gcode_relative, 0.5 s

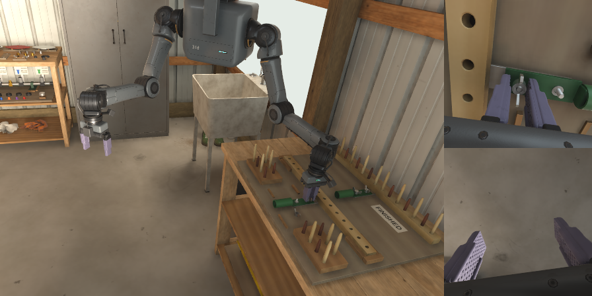R 595 -266 170, 0 0 -100, 0 100 0, 94. L 342 586 41, 0 0 -100, 61 -79 0, 23. Base. Camera 1488 537 870, -82 -26 -50, -34 94 9

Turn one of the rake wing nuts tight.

T2 G91 G1 X0.3 Y0.4 Z25.0 A0.1 B0.0 C11.4 S22.9
